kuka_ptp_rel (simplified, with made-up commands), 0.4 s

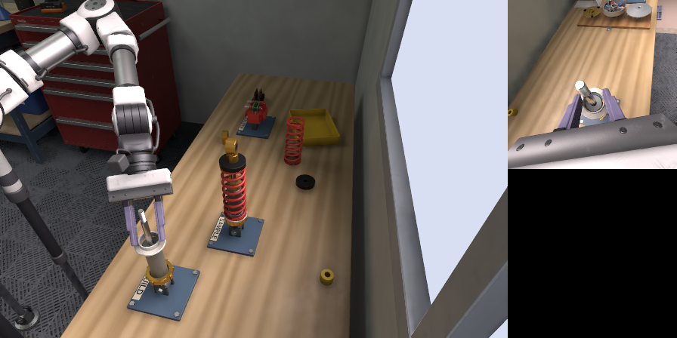R joints -50 107 97 131 74 29 10, 610 -247 185, 8 -70 -71, -99 -12 0, 38. Torso joints 638. Base. Camera 765 -669 678, 8 77 -63, 99 -11 0

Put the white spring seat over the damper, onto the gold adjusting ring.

PTP_REL {A1 2.63, A2 -1.21, A3 7.61, A4 -0.50, A5 7.61, A6 -4.80, A7 -2.78}
GRIP(28.3)
